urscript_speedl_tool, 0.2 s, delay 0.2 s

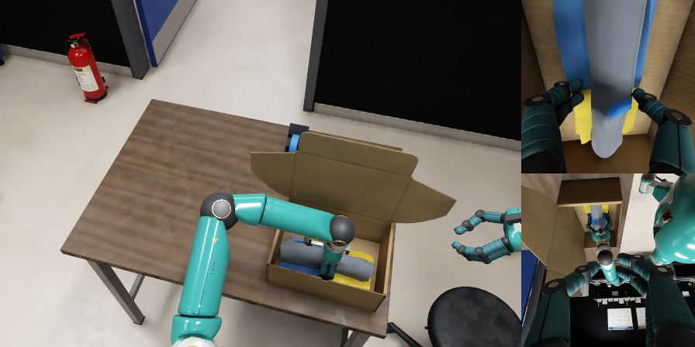R 435 795 420, -68 71 18, -27 -1 -96, 25, tips 0 -22 146, 12 21 147, -12 21 147. L 209 1140 531, 3 99 13, 27 -13 95, 71, tips 0 45 146, 12 -43 147, -12 -44 147. Base. Camera 1184, 1 80 60, 100 -1 0

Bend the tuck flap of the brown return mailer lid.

speedl(in_tool([-0.003, -0.002, 0.001, 0.00, 0.00, 0.00]), a=5) # right
rq_move(204) # right
set_thumb([0.000, 0.000, 0.000]) # right
set_index([0.000, 0.000, 0.000]) # right
set_middle([0.000, 0.000, 0.000]) # right
speedl(in_tool([0.000, 0.001, -0.010, 0.00, 0.00, 0.00]), a=5) # left
rq_move(101) # left
set_thumb([0.000, 0.000, 0.000]) # left
set_index([0.000, 0.000, 0.000]) # left
set_middle([0.000, 0.000, 0.000]) # left
set_base([0.000, 0.000, 0.00])
